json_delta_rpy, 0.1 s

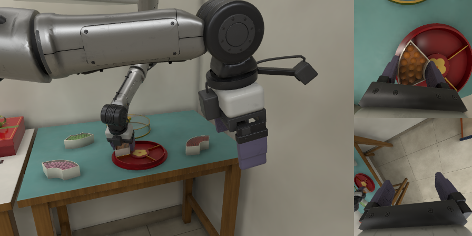R 558 -62 1139, 5 26 -96, 79 -60 -12, 94. L -47 151 844, -25 36 -90, 82 57 0, 61. Base. Camera 736 -409 1317, -62 70 -35, 74 67 1

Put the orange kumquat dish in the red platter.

{"left": {"grip": 0.86}}
